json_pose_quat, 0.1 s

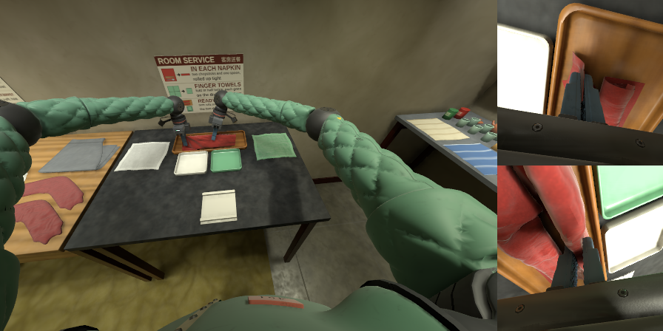R 914 93 870, -26 35 -90, -96 1 28, 9. L 909 251 848, -14 0 -99, 99 -1 -14, 2. Base. Head -7 46. Camera 148 -7 1432, 68 -9 -73, -12 -99 0
{"right": {"position": [0.914, 0.093, 0.870], "rotation": [0.026, -0.668, 0.711, 0.219], "gripper": 0.009}, "left": {"position": [0.909, 0.251, 0.848], "rotation": [0.050, -0.710, -0.701, 0.047], "gripper": 0.002}, "base": [0.000, 0.000, 0.000], "head": [-0.122, 0.800]}

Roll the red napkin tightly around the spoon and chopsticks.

{"right": {"position": [0.914, 0.093, 0.871], "gripper": 0.005}, "left": {"position": [0.910, 0.251, 0.850], "gripper": 0.003}, "head": [-0.123, 0.800]}
